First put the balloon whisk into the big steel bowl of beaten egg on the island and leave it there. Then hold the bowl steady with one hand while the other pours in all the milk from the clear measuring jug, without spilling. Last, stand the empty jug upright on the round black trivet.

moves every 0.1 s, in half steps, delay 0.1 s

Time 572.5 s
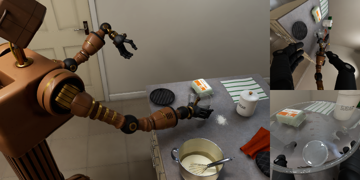C539 R597782535564547561569500427106t500436645i523566648m500560647r477557647e486734462 L489714606573556460549417473064t500542645i523460646m500460646r477460647e390716574

R500496498
R500490500i500488503r500480501
R498484500
R493482503500498500500
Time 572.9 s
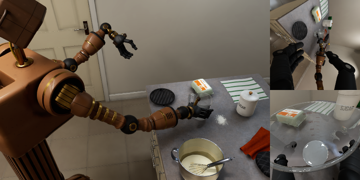C539 R597781535564547561569500427106t500436646i523565648m500560647r477557647e485734461 L489714606573556460549417473064t500542645i523460647m500460646r477460647e390716574

R489480506
R484478512500496500500
R475480517500494500500
R468480524500494500500
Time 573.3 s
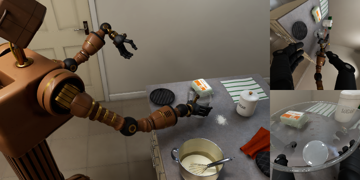C539 R595777537563547562571500429106t500436646i523566648m500560647r477557647e484736459 L489714606573556460549417473064t500542645i523460647m500460646r477460647e390716575

R461480529500492500500
R455484534502490500500
R448488539502490500500
R443492544500488500500
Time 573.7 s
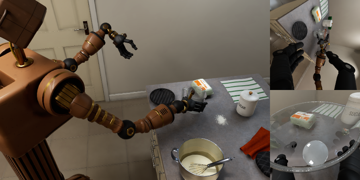C539 R586774544559547566575500434106t500436646i523566648m500560647r477557647e480740457 L489714606573556460549417473064t500542645i523460646m500460646r477460647e390716575

R441494546500488500500
R441494544500488500500
R441492546500488500500
R441494544500488500500
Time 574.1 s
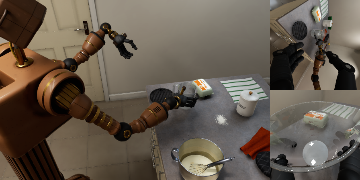C539 R572772554553547571580500440106t500436646i523566648m500560647r477557647e475744459 L489714606573556460549417473064t500542645i523460646m500460646r477460647e390716575

R441494544502486500500
R441492546502486500500
R441494546500488500500
R441494544500488500500
